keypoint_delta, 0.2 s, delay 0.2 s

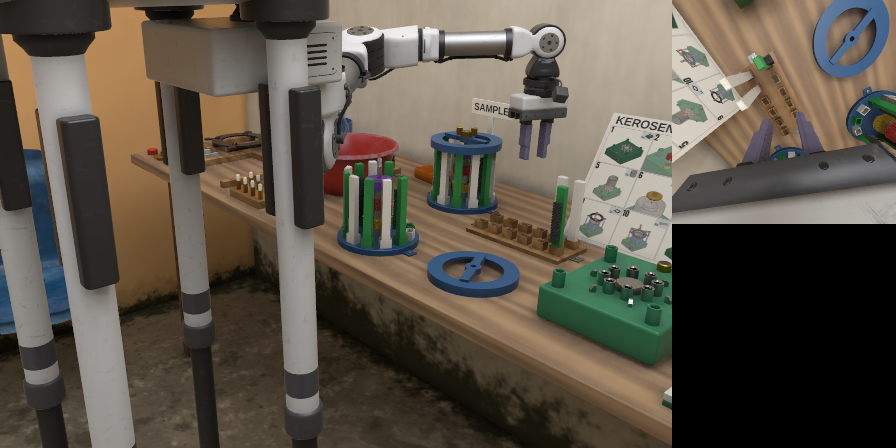R 409 345 1327, -1 100 -2, -92 -1 -39, 34. Base. Camera 558, 0 35 93, 100 0 0

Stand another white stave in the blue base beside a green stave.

R567534504492500512507500487
